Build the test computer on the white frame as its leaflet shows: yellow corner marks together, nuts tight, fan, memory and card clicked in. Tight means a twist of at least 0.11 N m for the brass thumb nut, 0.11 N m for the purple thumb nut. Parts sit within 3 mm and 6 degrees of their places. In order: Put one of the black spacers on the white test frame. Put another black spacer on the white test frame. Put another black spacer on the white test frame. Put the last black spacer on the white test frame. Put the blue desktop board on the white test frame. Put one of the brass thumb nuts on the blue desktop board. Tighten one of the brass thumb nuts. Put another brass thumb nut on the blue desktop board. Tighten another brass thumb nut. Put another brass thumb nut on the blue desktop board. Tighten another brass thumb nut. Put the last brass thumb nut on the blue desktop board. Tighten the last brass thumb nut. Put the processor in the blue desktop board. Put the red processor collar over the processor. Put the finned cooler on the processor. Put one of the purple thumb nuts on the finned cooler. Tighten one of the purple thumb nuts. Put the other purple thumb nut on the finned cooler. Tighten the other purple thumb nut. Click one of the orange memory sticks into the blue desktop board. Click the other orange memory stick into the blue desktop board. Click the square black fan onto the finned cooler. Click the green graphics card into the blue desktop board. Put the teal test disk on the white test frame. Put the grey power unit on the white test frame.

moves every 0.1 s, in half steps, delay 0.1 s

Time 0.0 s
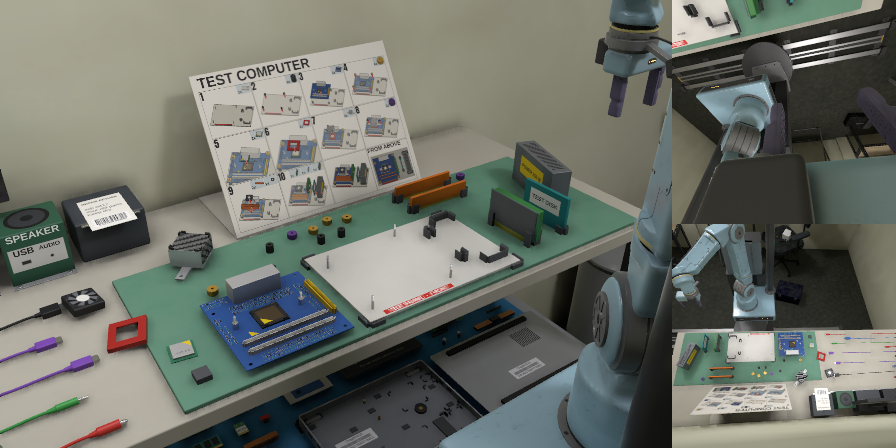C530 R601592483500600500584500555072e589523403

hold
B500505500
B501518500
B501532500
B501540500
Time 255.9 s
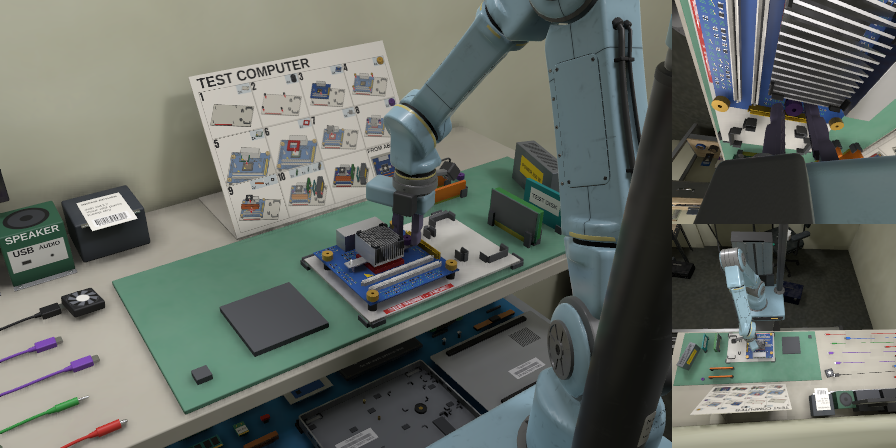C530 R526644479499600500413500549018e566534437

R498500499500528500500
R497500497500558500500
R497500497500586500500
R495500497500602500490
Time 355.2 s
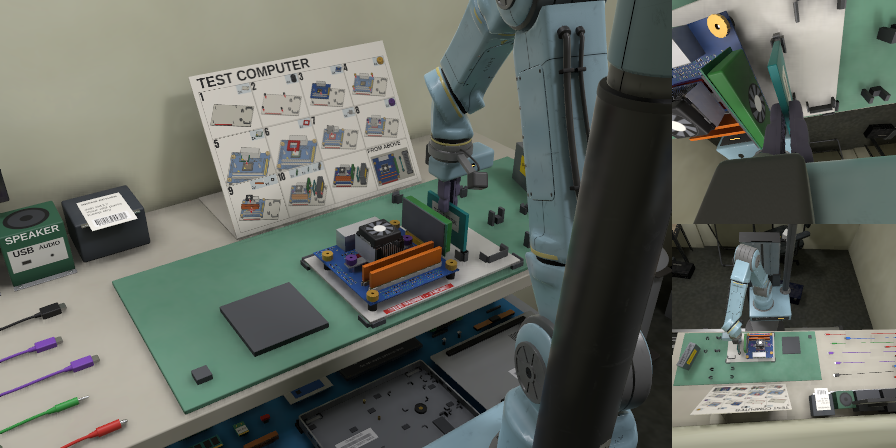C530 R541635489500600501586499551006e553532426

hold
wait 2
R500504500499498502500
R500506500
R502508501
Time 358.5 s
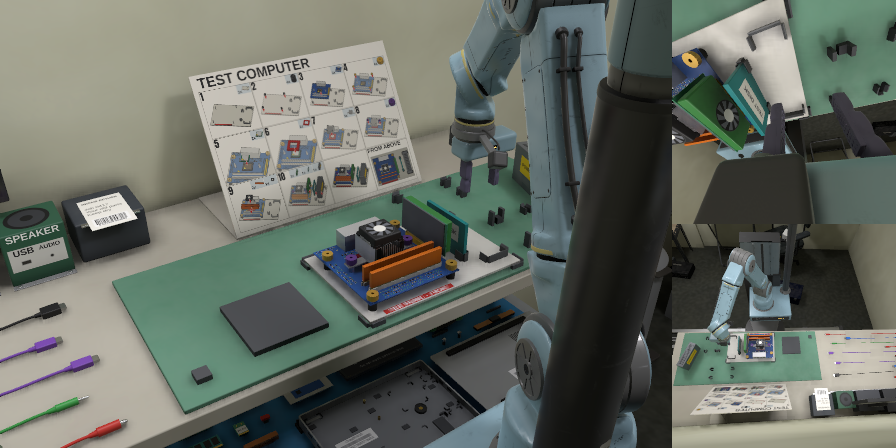C530 R556631505500600501590500543048e557536435

R583494586500516500500
R581494585500516500500
R583494588500516500500
R581496585500516500500
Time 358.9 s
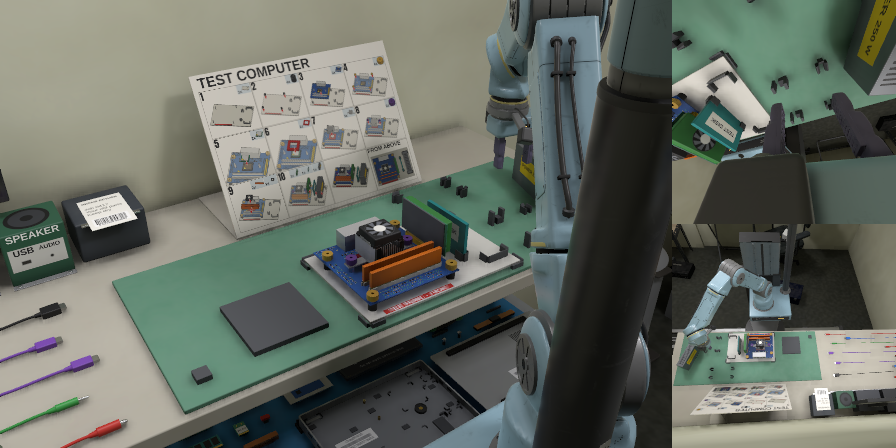C530 R572630522500600500594500533048e562543446

R580500583501516498500
R566508571502514499500
R549514552502510501500
R526514527
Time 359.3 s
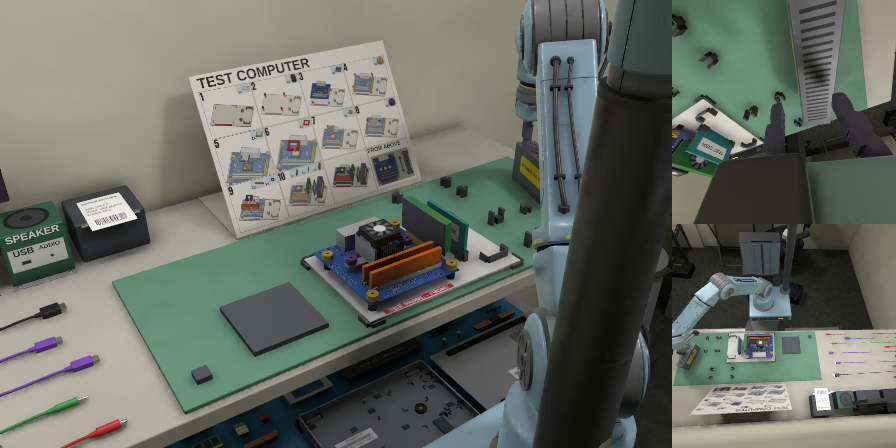C530 R588631538500600500597500523048e569555460

R508512508500502500500
R500506500
hold
hold
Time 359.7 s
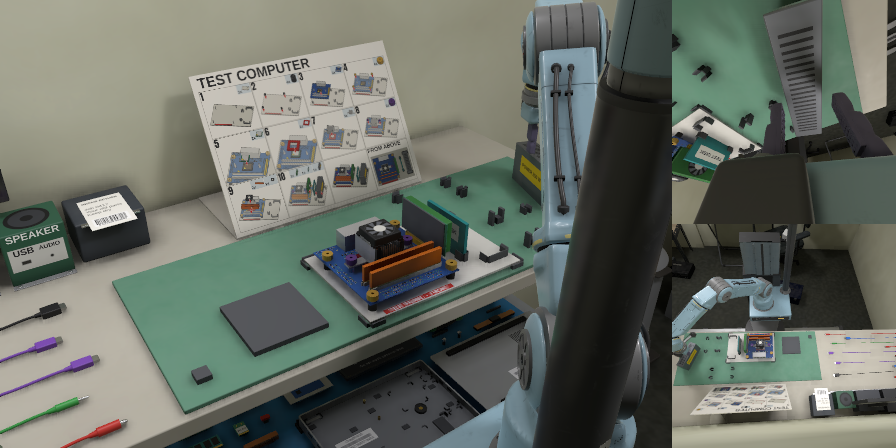C530 R590633541500600500598500521048e572560463

hold
R500512500
R500524500
R499530502500498500500
R499532502
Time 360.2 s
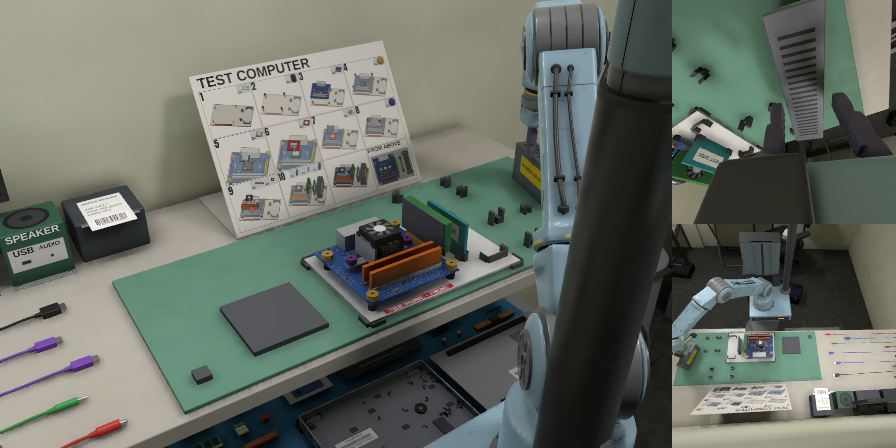C530 R590636541500600500598500521048e572560464

R500530500
R500522500
R502512501
R504508501
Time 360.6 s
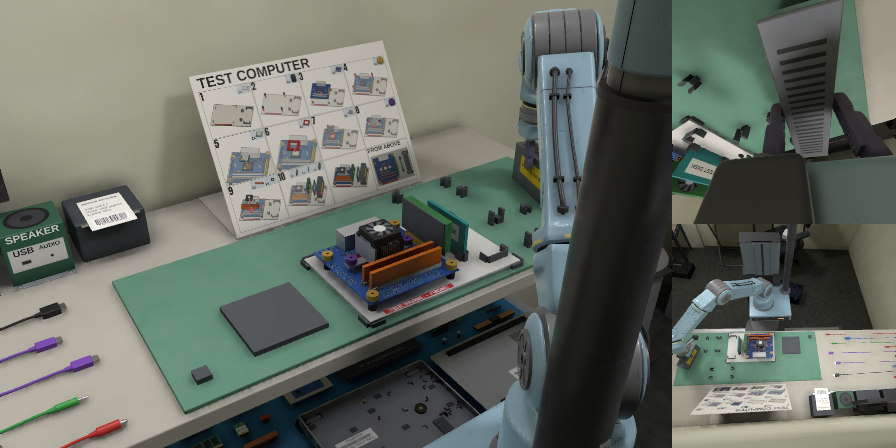C530 R590642541500600500598500522048e572562466

hold
hold
R500500500500500500484
hold
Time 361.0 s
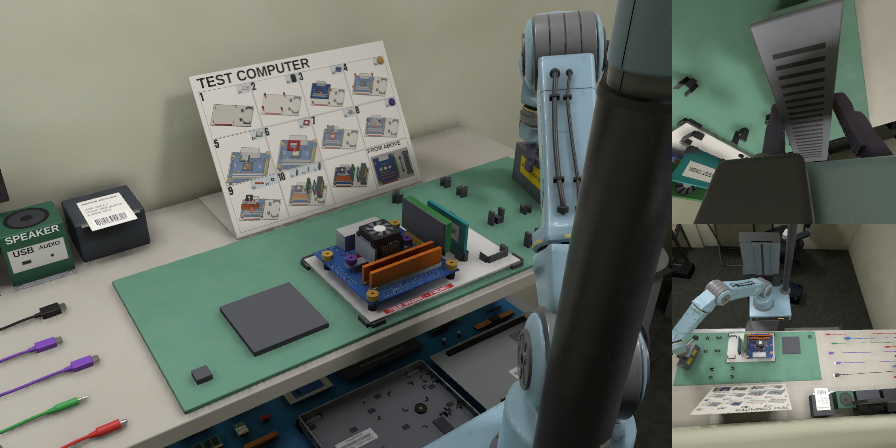C530 R591643541500600500598500522048e572563466

hold
hold
hold
hold
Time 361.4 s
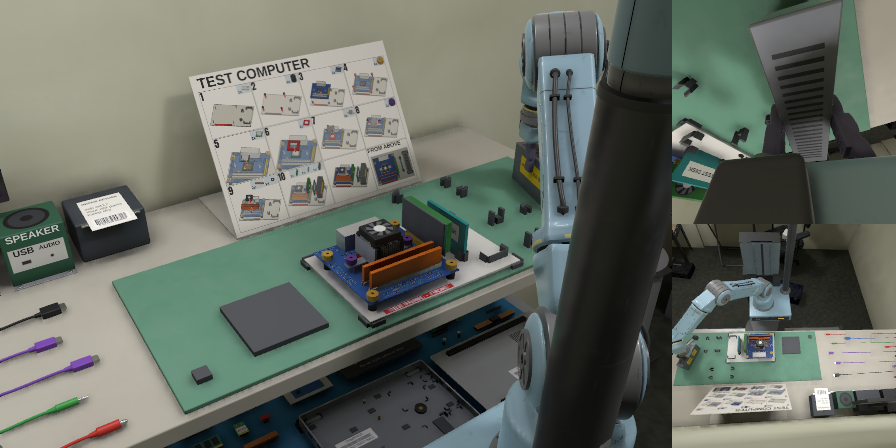C530 R591643541500600500598500522040e572563466

R498500499500500500490
hold
hold
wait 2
R500490500
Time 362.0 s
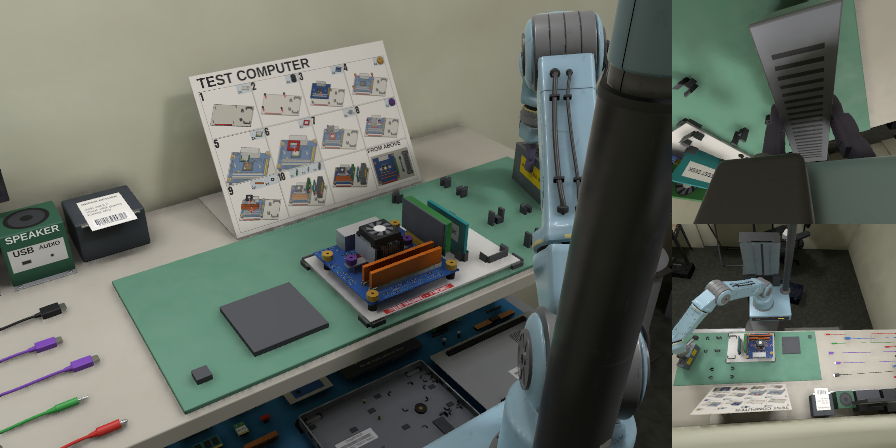C530 R591643541500600500598500522040e572563466

R497478497
R484460481501496498500
R468450463501490498500
R453450449501488498500
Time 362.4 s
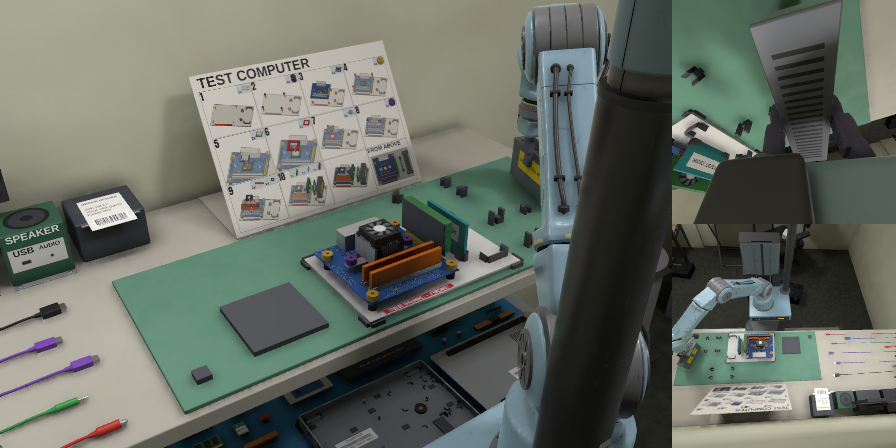C530 R587636537500600500597500525040e570557461

R444462438500488500500
R439474432500486500500
R439484432500486500500
R439490432500486500500
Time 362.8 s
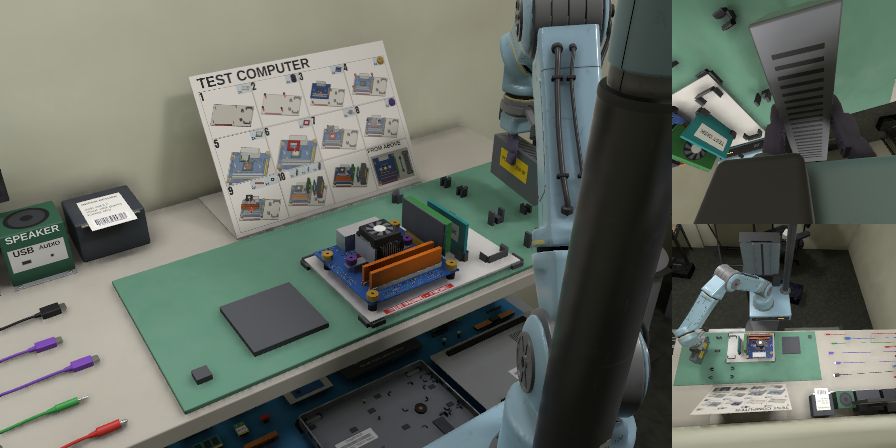C530 R574631523500600500594500535040e564545449

R438490430501486498500
R438492430501488498500
R438494430500486500500
R439498432500486500500
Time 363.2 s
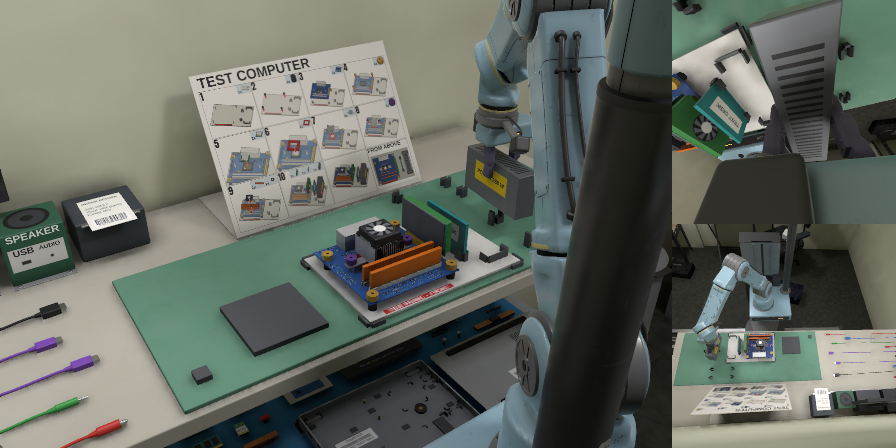C530 R562630509500600501590500543040e560538439

R439502434500488500500
R449510443500490500500
R462518457501490498500
R479518476
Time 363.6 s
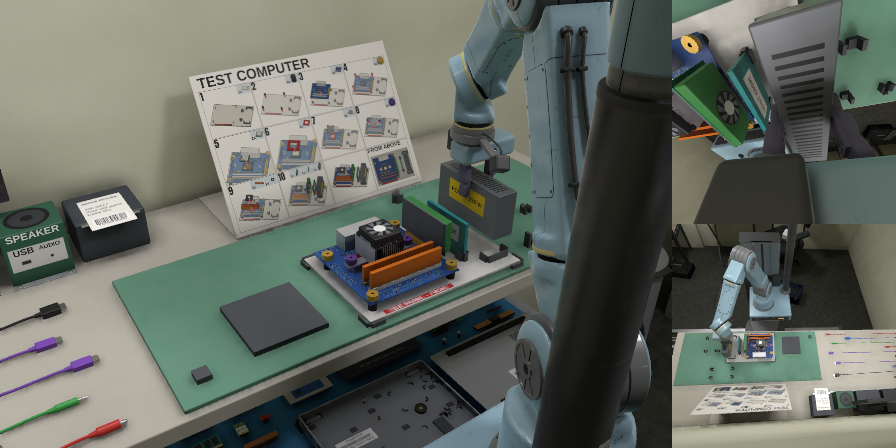C530 R549633495500600501586500552040e556533429

R494510492
R502504501500500500500
hold
hold
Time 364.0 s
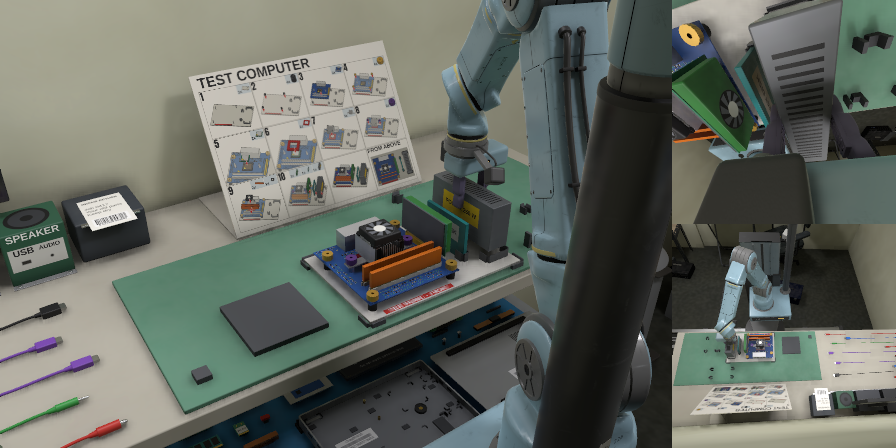C530 R548635494499600500585500552040e555533429

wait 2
R501500498
R502504499
R502506499
R501506498
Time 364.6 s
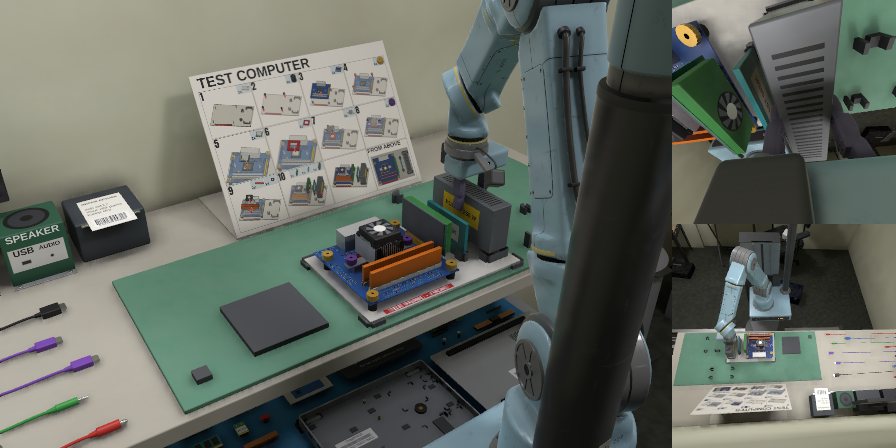C530 R548637494499600501585500552040e555533430

R501506498
R500506500
R500508500
R500506500501500498500
